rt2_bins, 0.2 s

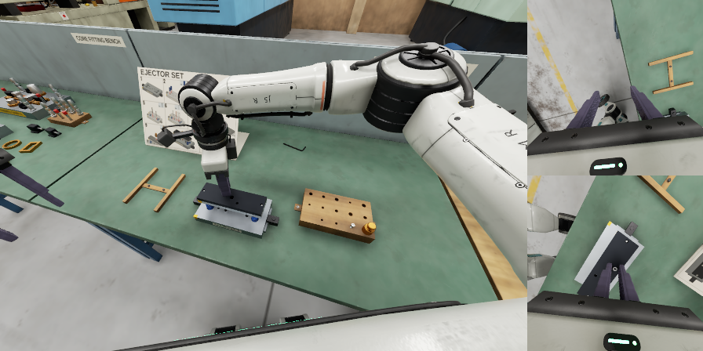R 459 61 99, 0 1 -100, 100 6 0, 17. L 376 441 171, 0 0 -100, 87 -50 0, 72. Base. Head -7 49. Camera 148 -9 498, 65 -8 -75, -12 -99 0

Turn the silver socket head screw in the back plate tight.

0 128 128 128 128 128 217 222 128 128 128 128 128 128 112 128 128 128 128 128
